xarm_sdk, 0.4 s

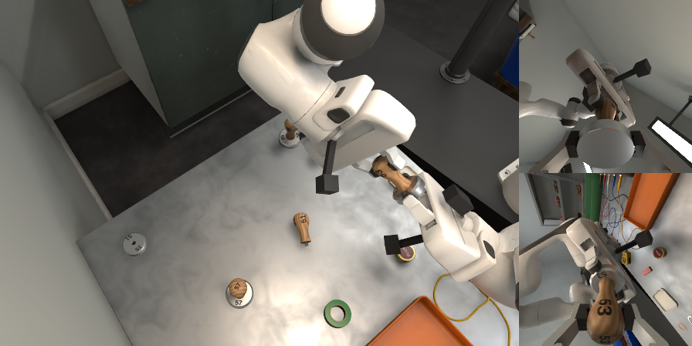R 480 92 282, -21 88 -44, 11 -42 -90, 34. L 470 143 255, 20 -88 44, 73 43 53, 52. Camera 823 163 796, -33 -34 -88, -71 70 0
right.set_servo_cartesian([479.7, 92.3, 282.4, -115.8, -0.3, 13.7])
right.set_gripper_position(361)
left.set_servo_cartesian([469.7, 143.1, 254.6, 50.1, 46.7, -18.4])
left.set_gripper_position(556)

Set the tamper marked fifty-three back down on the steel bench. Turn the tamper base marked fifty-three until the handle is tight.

right.set_servo_cartesian([480.6, 92.1, 282.3, -115.7, 0.2, 13.4])
right.set_gripper_position(0)
left.set_servo_cartesian([470.2, 142.4, 255.4, 50.5, 46.2, -17.9])
left.set_gripper_position(810)
